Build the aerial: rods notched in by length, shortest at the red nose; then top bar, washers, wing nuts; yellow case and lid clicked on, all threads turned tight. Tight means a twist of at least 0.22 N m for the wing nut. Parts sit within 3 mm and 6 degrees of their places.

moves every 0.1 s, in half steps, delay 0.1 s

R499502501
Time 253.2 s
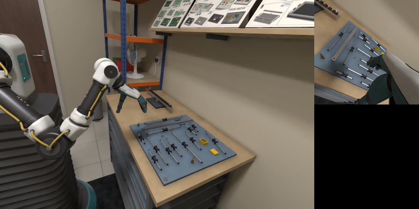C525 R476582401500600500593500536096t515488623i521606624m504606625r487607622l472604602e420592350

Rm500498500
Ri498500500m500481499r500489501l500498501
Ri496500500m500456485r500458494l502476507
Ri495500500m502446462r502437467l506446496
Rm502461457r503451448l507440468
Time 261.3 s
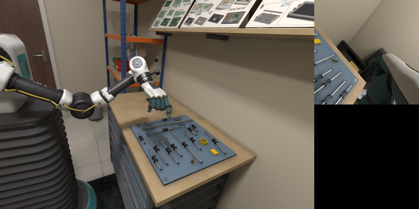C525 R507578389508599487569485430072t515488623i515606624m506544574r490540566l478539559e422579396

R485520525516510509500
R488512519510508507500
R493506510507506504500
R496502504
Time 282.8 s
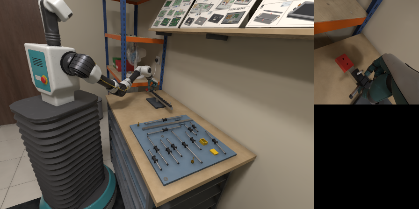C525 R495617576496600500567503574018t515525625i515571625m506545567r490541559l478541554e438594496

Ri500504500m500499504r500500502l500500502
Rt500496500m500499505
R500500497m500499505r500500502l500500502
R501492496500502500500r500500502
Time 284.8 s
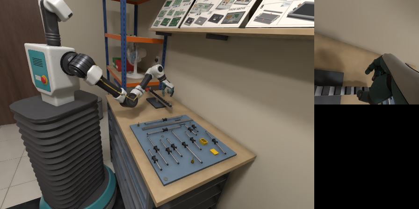C525 R531606518498600501600502502027t515517625i515575625m506543574r490540566l479539559e461601466

R560500400499538499500
R559500402499538499500
R559500402499538499500
R562500402500538500500
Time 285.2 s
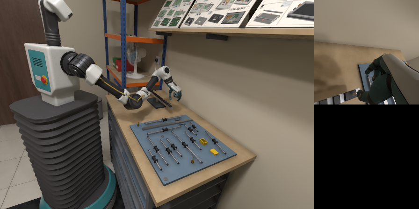C525 R543606499499600502597502475027t515517625i515575625m506543574r490540566l479539559e470598453

R562500402500538500500
R559498402499538499500
R559500402499538499500
R559500402499538499500
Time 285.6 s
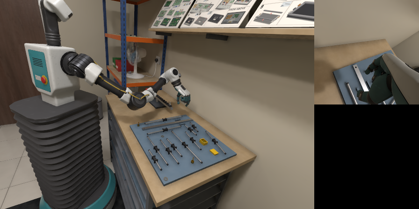C525 R555605479499600501587501450027t515517625i515575625m506543574r490540566l479539559e477592443

R560502400500538500500
R558512403500538500500
R556528408499538499500
R544550426499536499500
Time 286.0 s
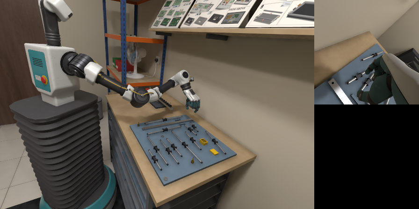C525 R567606460500600502570501429027t515517625i515576625m506543574r490540566l479539559e482584438

R528570452499532499500
R513574477499524499500
R505558491499514499500
R501532499499506499500
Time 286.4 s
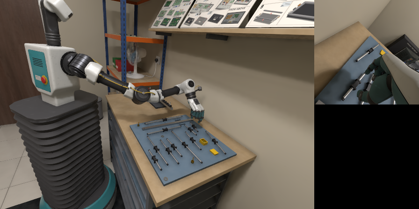C525 R572618451500600501554501416027t515517625i515576625m506543574r490540566l479539559e483582444

R501516499
hold
hold
hold
hold
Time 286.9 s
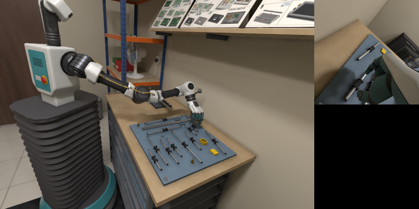C525 R572621451500600500553500415027t515517625i515576625m506543574r490540566l479539559e482582446

hold
R500504500
hold
R501504499
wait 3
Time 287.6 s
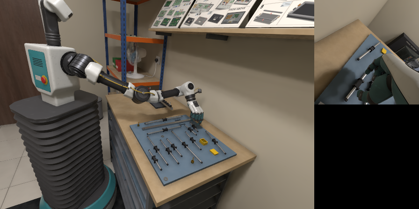C525 R572621452500600500553500415027t515517625i515576625m506543574r490540566l479539559e482582446

R501520496
R501536493500500503500
R500542494
R501532496500500500500
R500520497
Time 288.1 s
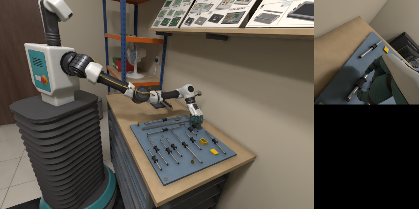C525 R572626451499600500553501415027t515517625i515576625m506543574r490540566l479539559e482583447

hold
hold
hold
Rt500506500i500495500
R503504497
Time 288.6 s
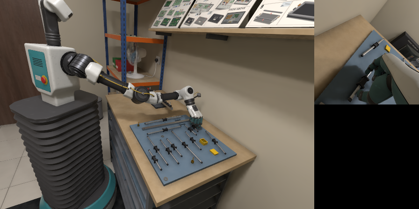C525 R572628451500600500553500415027t515517625i515576625m506543574r490540566l479539559e481583448

Rt500505500i500495500
R500504497t500505500i500495500
R500504497t500505500i500495500
Rt500505500i500495500
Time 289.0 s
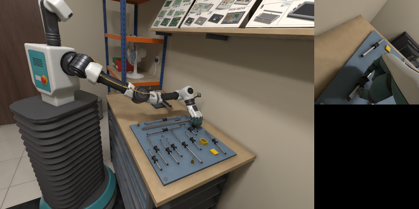C525 R572628451500600500553500415018t515524625i515570625m506543574r490540566l479539559e481583448

Rt500504499i500496499
Rt501508498i501492498m500500498r500500498l500500498
Rt501512497i501489497m500500497r500500497
Rt501511497m500500497r500500497l501500497
